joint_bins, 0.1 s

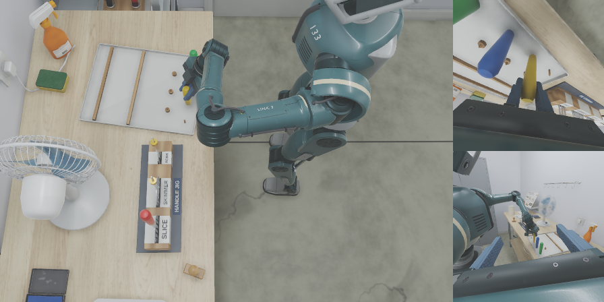R joints -6 45 53 127 -40 86 -49, 275 -286 1283, 27 96 -7, 93 -25 27, 110. L joints 98 27 -116 113 -119 82 -54, 467 139 994, 42 27 -87, -56 83 -1, 25. Torso joints 488. Base. Camera 267 732 2235, 3 -32 -95, -99 -17 3

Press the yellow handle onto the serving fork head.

128 128 128 128 128 128 128 255 135 134 132 132 134 131 122 0 128 128 128 128
